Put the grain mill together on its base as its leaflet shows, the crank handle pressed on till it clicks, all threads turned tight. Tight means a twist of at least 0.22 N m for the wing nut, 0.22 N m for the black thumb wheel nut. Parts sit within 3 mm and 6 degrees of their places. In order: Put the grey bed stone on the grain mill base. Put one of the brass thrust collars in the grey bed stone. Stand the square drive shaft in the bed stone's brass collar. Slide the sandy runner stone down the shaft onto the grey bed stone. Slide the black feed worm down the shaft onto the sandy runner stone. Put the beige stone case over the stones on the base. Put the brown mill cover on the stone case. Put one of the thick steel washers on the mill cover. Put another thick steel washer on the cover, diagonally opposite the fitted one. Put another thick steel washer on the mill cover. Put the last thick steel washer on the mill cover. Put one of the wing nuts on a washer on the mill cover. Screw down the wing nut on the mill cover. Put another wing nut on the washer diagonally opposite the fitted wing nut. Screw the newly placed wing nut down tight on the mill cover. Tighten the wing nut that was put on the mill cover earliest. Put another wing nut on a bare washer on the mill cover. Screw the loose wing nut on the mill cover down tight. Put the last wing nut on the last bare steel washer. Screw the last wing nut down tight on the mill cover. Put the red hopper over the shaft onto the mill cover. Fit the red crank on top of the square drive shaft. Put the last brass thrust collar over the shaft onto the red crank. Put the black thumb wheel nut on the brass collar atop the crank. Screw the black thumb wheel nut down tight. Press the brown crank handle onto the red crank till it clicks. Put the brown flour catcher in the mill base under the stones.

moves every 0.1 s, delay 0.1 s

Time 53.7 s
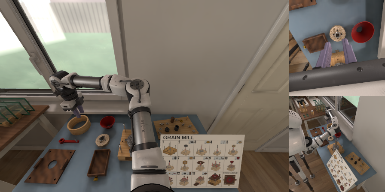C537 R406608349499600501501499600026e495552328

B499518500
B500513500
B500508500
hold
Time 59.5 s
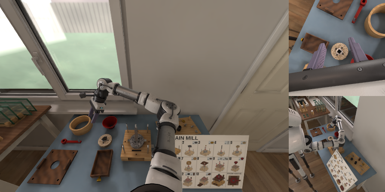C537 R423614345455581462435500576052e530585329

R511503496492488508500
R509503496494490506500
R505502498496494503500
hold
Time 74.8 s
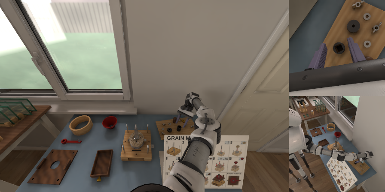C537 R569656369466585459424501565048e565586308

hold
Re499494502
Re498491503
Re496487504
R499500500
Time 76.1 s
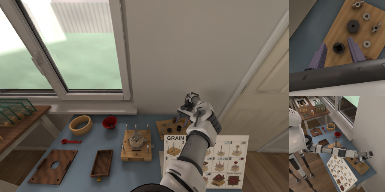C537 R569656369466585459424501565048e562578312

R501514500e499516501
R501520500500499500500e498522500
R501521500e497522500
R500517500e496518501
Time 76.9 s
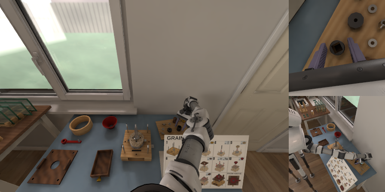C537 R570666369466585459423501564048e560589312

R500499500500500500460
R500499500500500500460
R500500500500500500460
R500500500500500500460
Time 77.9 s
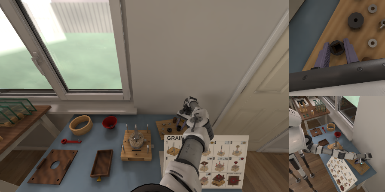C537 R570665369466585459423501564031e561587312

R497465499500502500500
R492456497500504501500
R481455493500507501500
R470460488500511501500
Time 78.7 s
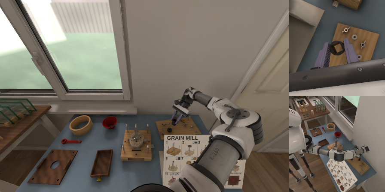C537 R549637361456585471445500583031e577557293

R455473484499518501500e510474471
R455473484500518501500e513486469
R456472484500517501500e514492469
R457473484500517501500e513497472
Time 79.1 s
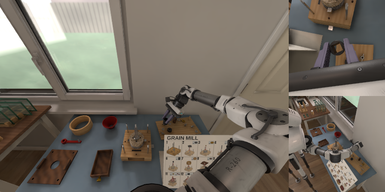C537 R530626353450585482467500594031e581549281

R456473485500517501500e511499475
R456473485500517501500e509500478
R457472485500517501500e508502481
R457472485500517501500e506499484
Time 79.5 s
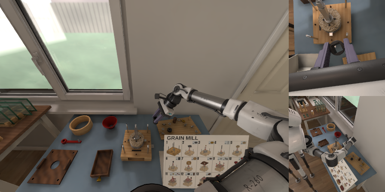C537 R512614347446584495491500600031e585548271

R457473484500517501500e504499488
R458474484500517501500e502498492
R459475485500517501500e499496497
R462479486500516500500e498498502
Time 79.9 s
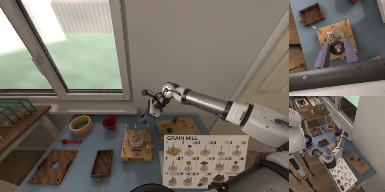C537 R494604340446584508516500599031e586546268

R474493490500511500500e500507506
R487507495500505501500
R496509499499502501500
hold
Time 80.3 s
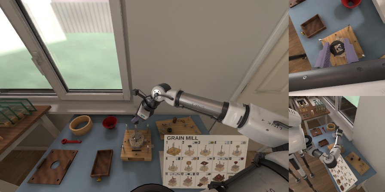C537 R486603337447584513526501597031e586548269

R500500500500500500500
hold
R500501500
R500507500499500500500
R499512500499500499500
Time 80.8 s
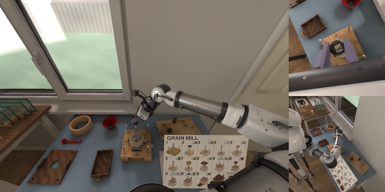C537 R486604337447584513526501597031e586548270

R499516501499500499500
R500518500
R500520500
R500519500
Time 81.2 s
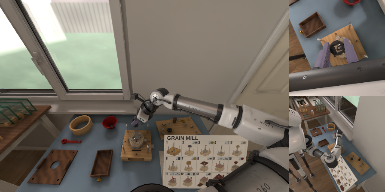C537 R486611337447584512526502597031e586550272

R500517500
R500513500
R500508500
hold
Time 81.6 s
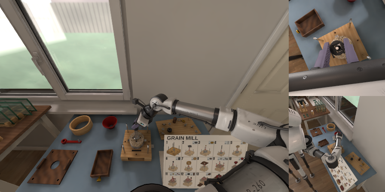C537 R486617337448584512526502597031e586552273

hold
hold
R500501500
R500503500
R500505499
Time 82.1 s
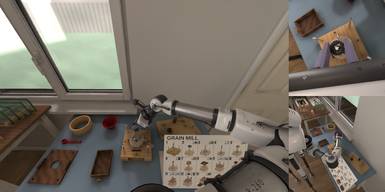C537 R486618337448584512526502597031e586552273

R500506500
R501506500
R500505500
hold
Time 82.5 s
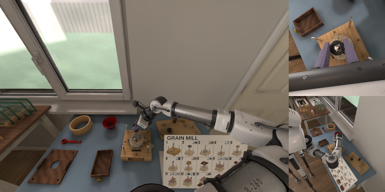C537 R486621337447584512526502597031e586553274

R500501500
hold
hold
R500509500
R500519500
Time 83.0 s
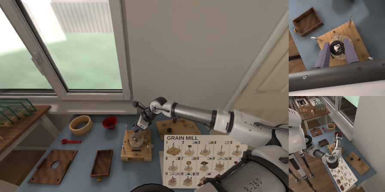C537 R486622337448584512526502597031e586554274

R500527500
R500530500
R500528500
R500523500
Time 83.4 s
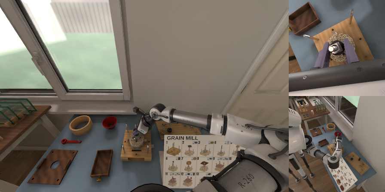C537 R486634337447584512526502597031e586558277

R500516500
R500510500
hold
hold
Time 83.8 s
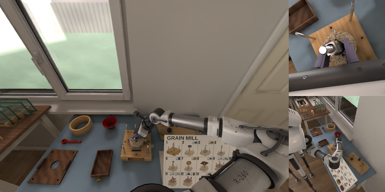C537 R486639337447584513526502597031e586561278

hold
R500500499500500500510
hold
hold
hold
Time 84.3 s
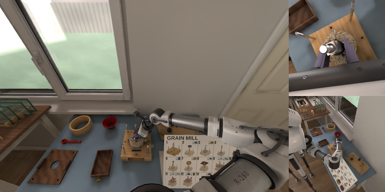C537 R486639337447584513526502597041e586560278

hold
hold
R500490501
R500477501
R500462500
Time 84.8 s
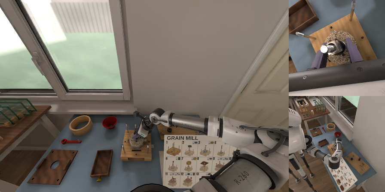C537 R486636337447584512526502597041e586558277

R500452499
R500446500
R499444500
R496443501
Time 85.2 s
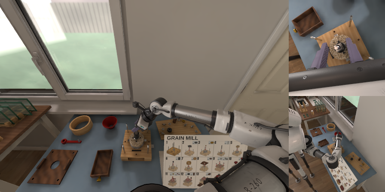C537 R486616337448584513526502597041e586550272

R490446502499499499487
R476458505499498497500e486490525
R462474507498497495500e480502546
R453497509498496494500e471503556
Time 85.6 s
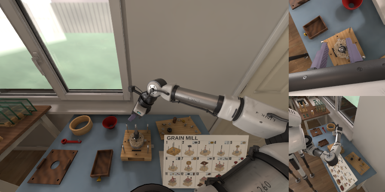C537 R479596338450586511524502597041e580546281

R451514510499496493500e465506558
R451524509500496493500e461504553
R452528509499497494500
R453529509499497494500
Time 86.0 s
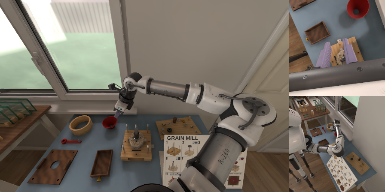C537 R459602342459591506518502598028e564547303

R453529509500496494500
R453529509500496493500
R454529509500497493500
R454529509500497494500
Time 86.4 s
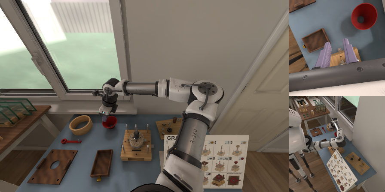C537 R439613345467595503513502599028e541547319

R454529510500496494500
R453529510500496494500
R453529510500496493500
R454529509500497493500
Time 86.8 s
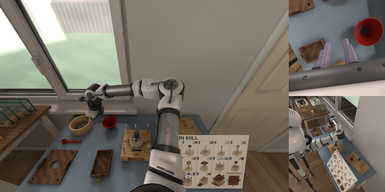C537 R420625349476597501507501600028e517553328

R454529510501497494500
R454529510501496494500
R453529510501496494500
R453529510501496493500
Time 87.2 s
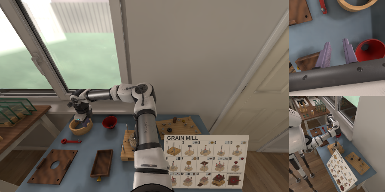C537 R400637353486599500502500600028e491562330

R454529510501497493500
R455528510501497494500
R457526510501496495500
R466521508501497496500
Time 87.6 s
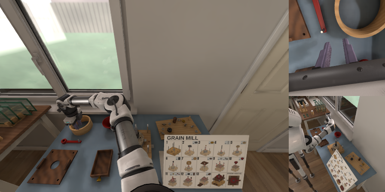C537 R380648357495600500497500600028e462575322

R478515506501498497500
R490508505
hold
R500501502501500500500
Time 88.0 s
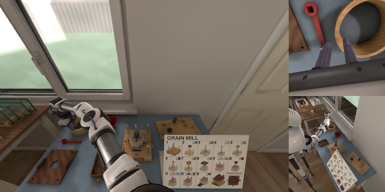C537 R372653359498600501494499600028e450580314

hold
R500500500
hold
hold
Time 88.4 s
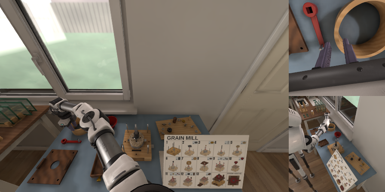C537 R372653359499600502494498600028e450580314

R501507501
R501515500
R500521500
R499522500
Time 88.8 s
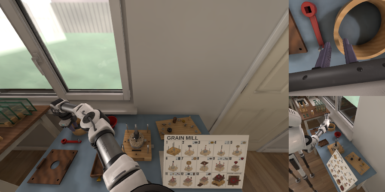C537 R372657359499600501494498600028e450583314

R500519500
R500512500
R500506500
hold
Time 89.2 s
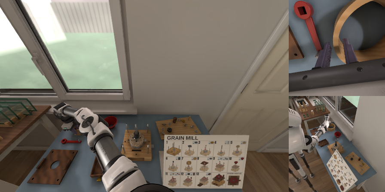C537 R372663359499600502494498600028e448587312

hold
R500500500500500500472
hold
hold
hold
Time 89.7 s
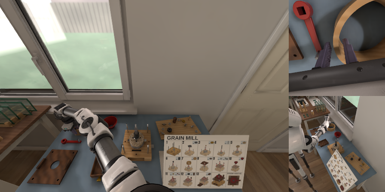C537 R372664359499600502494498600021e448587312

hold
hold
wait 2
R500490500
R501478500
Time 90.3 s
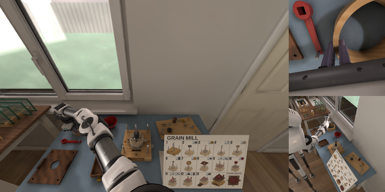C537 R372663359499600501494499600010e449586312

R505463500
R510455497
R520452494
R529456490500501500500
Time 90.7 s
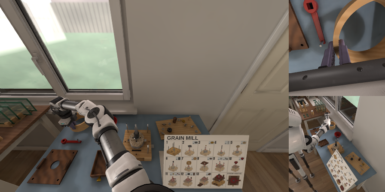C537 R376646357499600501494499600010e459574320

R538464487
R543471485
R546475484500501499500
R547477484
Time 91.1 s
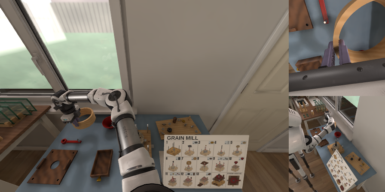C537 R394634351499600501496499600010e481560327

R547477484e550471503
R548477484e550470499
R547477483500501500500e550476497
R547478483e551490498
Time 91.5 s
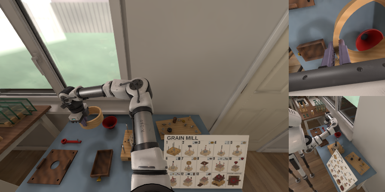C537 R414625344499600501497499600010e502549328

R547478484e551495496
R547477484499501500500e551502495
R547477484e550499491
R547477484e548496487
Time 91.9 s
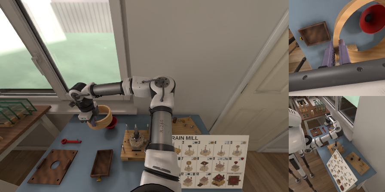C537 R433616337499600500498500600010e523548326

R547477484500501499500e547503487
R547477484e547504484
R547477485500501500500e546498479
R547477484
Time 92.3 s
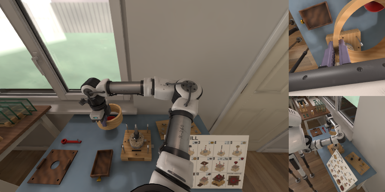C537 R453607331499600500499500600010e543548318

R547477484
R547478484
R547477484500501500500
R546479484
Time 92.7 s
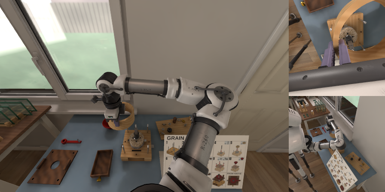C537 R472598324499600500500500600010e562546305

R544489485
R539501487500501499500e531504465
R524511492e519503477
R509516497e508504491
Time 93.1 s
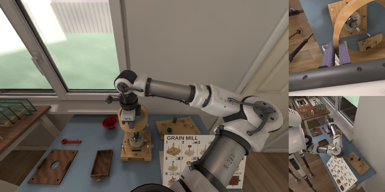C537 R488597319500600500501500600010e574548292

R501511500e503504499
Re502501499
hold
hold
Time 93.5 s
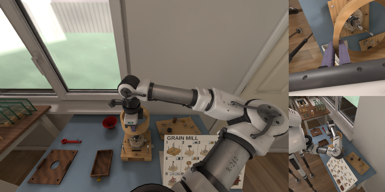C537 R488600318500600499501501600010e575549292

R500509500
R500519500
R500528500
R500532501
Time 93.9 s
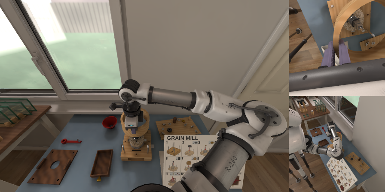C537 R488607318500600499501501600010e575552293

R500535500
R500535500
R500535500
R499535500
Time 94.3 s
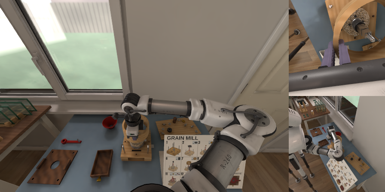C537 R488622318500600499501501600010e576558295

R500535500
R500535500
R500535500
R500534500
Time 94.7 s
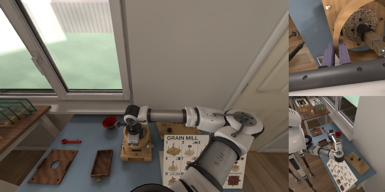C537 R488638318500600499501501600010e575565297

R500528500
R500520500
R500510500
hold
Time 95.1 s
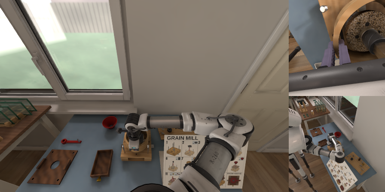C537 R488647318500600499501501600010e575570298

hold
R500499500
hold
R500502500
R500504500
R500505500
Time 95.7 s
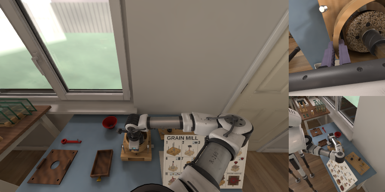C537 R488648318500600499501501600010e575570298

R500505500
R500505500
R500505500
R500504500
